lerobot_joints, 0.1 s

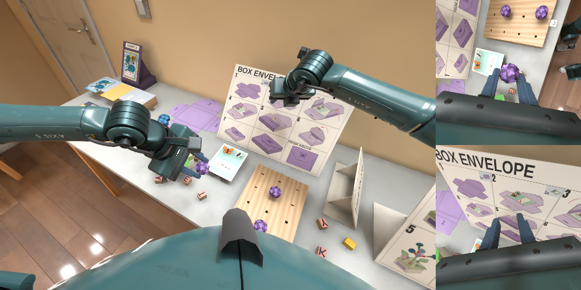R joints 77 34 -76 89 -131 70 53, 636 -148 230, 63 5 -78, 8 -100 -1, 32. L joints 85 53 -96 131 -110 55 -35, 377 78 191, 24 -46 -85, -83 36 -43, 34. Torso joints 465. Base. Head 5 48. Camera 108 7 572, 67 6 -74, 9 -100 0
{"right_j1.pos": 76.8, "right_j2.pos": 34.2, "right_j3.pos": -76.3, "right_j4.pos": 89.4, "right_j5.pos": -131.1, "right_j6.pos": 70.4, "right_j7.pos": 52.6, "right_grip.pos": 29, "left_j1.pos": 84.8, "left_j2.pos": 52.7, "left_j3.pos": -95.9, "left_j4.pos": 131.5, "left_j5.pos": -109.6, "left_j6.pos": 54.8, "left_j7.pos": -34.6, "left_grip.pos": 31, "t1.pos": 465.2, "forward.pos": 0.0, "left.pos": 0.0, "turn_left.pos": 0.0, "pan.pos": 5.0, "tilt.pos": 47.5}

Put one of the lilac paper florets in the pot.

{"right_j1.pos": 76.8, "right_j2.pos": 34.2, "right_j3.pos": -76.3, "right_j4.pos": 89.4, "right_j5.pos": -131.1, "right_j6.pos": 70.5, "right_j7.pos": 52.6, "right_grip.pos": 29, "left_j1.pos": 86.3, "left_j2.pos": 61.1, "left_j3.pos": -95.6, "left_j4.pos": 131.1, "left_j5.pos": -108.6, "left_j6.pos": 53.5, "left_j7.pos": -47.1, "left_grip.pos": 29, "t1.pos": 465.2, "forward.pos": 0.0, "left.pos": 0.0, "turn_left.pos": 0.0, "pan.pos": 5.0, "tilt.pos": 47.6}
